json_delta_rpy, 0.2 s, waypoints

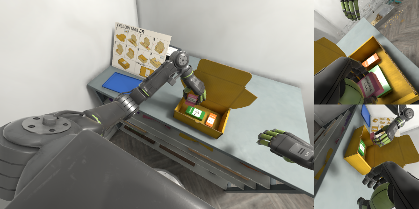R 418 -266 132, 45 -2 -89, 25 96 11, 30, tips 14 24 124, 21 69 125, 4 69 125, -13 70 122, -27 72 109. L 508 70 113, 5 1 -100, 2 100 1, 45, tips 16 -18 124, 21 -79 126, 4 -78 126, -13 -77 122, -28 -90 109. Base. Head 29 54. Camera 86 35 607, 51 29 -81, 49 -87 0

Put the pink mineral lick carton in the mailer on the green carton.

{"right": {"position": {"x": 0.1, "y": -0.2, "z": -0.1}, "grip": 0.31, "thumb": {"thumb_x": -0.1, "thumb_y": 0.4, "thumb_z": 0.0}, "little": {"little_x": 0.1, "little_y": 0.0, "little_z": 0.0}}, "left": {"position": {"x": -0.8, "y": -47.1, "z": -5.2}, "rotation": {"roll": -0.3, "pitch": -0.1, "yaw": -0.7}, "grip": 0.32, "thumb": {"thumb_x": -0.3, "thumb_y": -10.4, "thumb_z": -1.8}, "index": {"index_x": 0.0, "index_y": 3.7, "index_z": -0.2}, "middle": {"middle_x": 0.1, "middle_y": 3.8, "middle_z": -0.7}, "ring": {"ring_x": 0.2, "ring_y": 2.7, "ring_z": -0.5}, "little": {"little_x": 0.1, "little_y": -0.1, "little_z": 0.1}}, "head": {"pan": -0.1, "tilt": 0.0}}
